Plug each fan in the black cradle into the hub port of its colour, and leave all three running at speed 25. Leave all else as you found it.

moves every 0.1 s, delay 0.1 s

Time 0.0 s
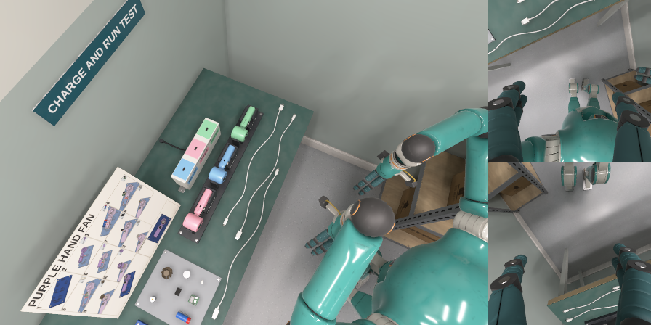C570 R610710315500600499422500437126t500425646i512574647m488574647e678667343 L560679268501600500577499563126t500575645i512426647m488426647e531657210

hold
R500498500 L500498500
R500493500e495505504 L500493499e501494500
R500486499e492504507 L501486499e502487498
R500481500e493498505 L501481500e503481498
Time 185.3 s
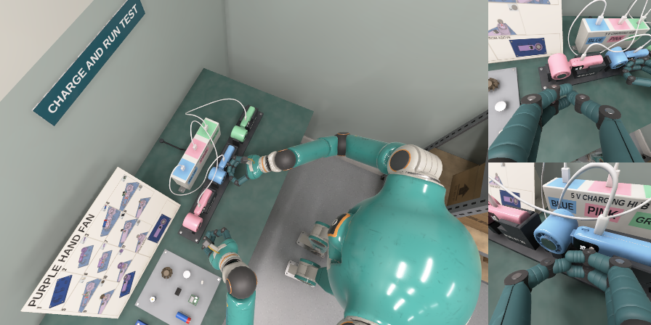C570 R489739328417556499499501600000t500494629i512503630m488503630e600736357 L477715269461576553569486571000t500504644i512496646m488495646e503718180

R504500498
hold
hold
hold
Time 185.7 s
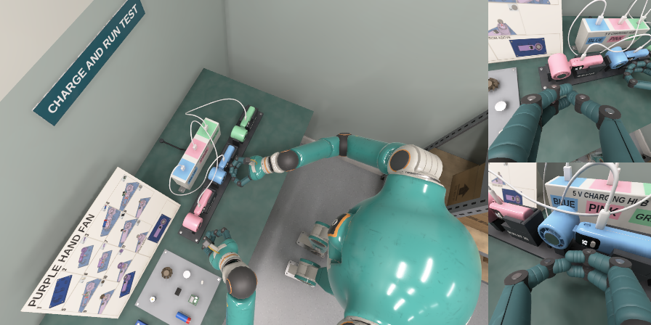C570 R490739328417556498499501600000t500494629i512503630m488503630e601736356 L477715269461576553569486571000t500504644i512496646m488495646e503718180

hold
hold
hold
hold
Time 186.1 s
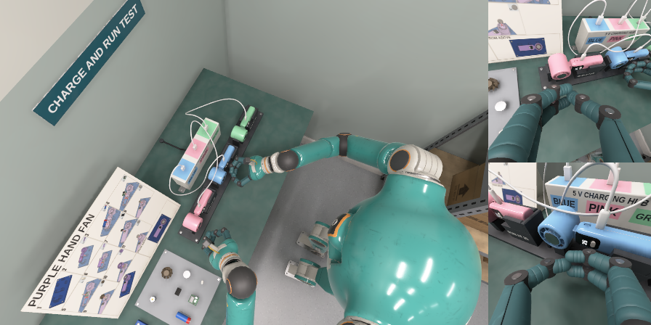C570 R490739328417556498498501600000t500494629i512503630m488503630e601736356 L477715269461576553569486571000t500504644i512496646m488495646e504718180

hold
hold
hold
hold
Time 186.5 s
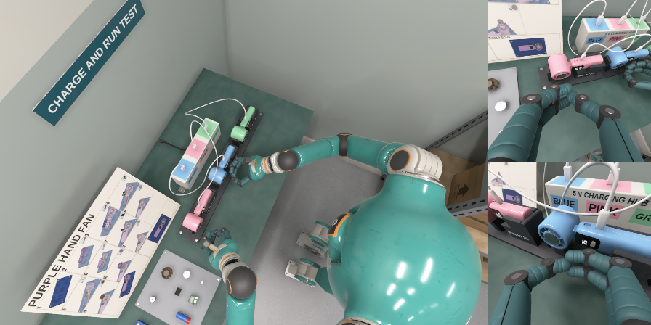C570 R490739328417556498498501600000t500494629i512503630m488503630e601736356 L477715269461576553569486571000t500504644i512496646m488495646e503718180

hold
hold
Li500502500
hold
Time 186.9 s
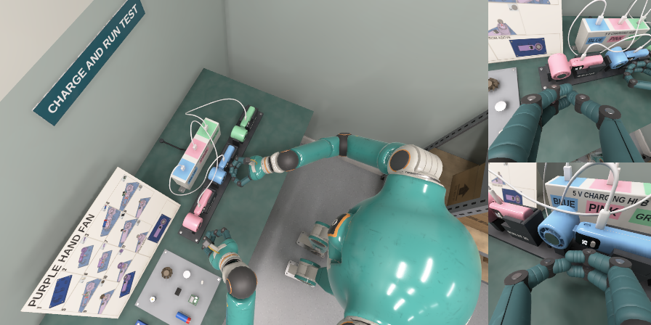C570 R490739328417556498498501600000t500494629i512503630m488503630e601736356 L477715269461576553569486571000t500504644i512496646m488495646e503718180

Lt500498500
hold
Li500501499
Lt500499499
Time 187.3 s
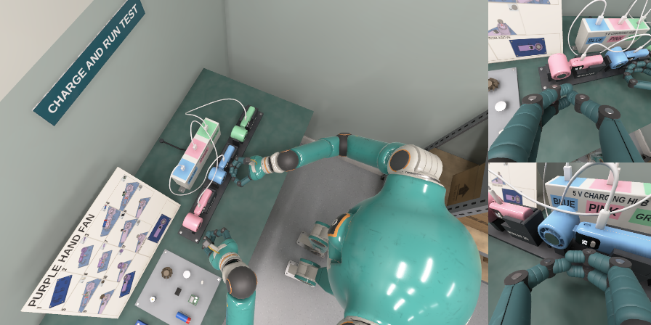C570 R490739328417556498498501600000t500494629i512503630m488503630e601736356 L477715269461576553569486571000t500504645i512496647m488494646e503718180

R505498498499500498500t500499500i500501500m500501500
R514493495498500494500t500495500i500507500m500507500e498495506
R520484499496500491500t500489502i500513501m500513501e495489513
R523474510494500487500t500488502i500514501m500514501
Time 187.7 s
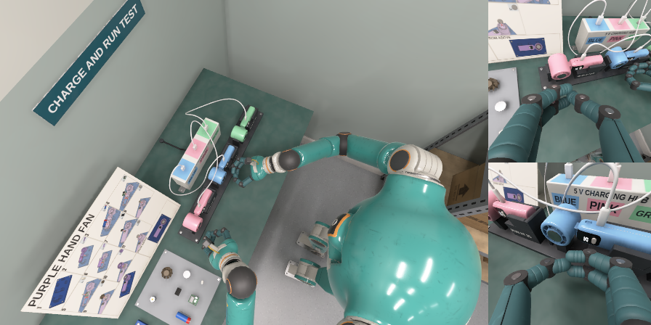C570 R496736327421562496499504600001t500489629i512508630m488508630e600734359 L477715269461576553569486571000t500504644i512496646m488494646e504718180

R524468519493500485500t500492500m500510500
R524465522492500485500t500496499
R521469520493500486500
R517475516495499489500m500501500
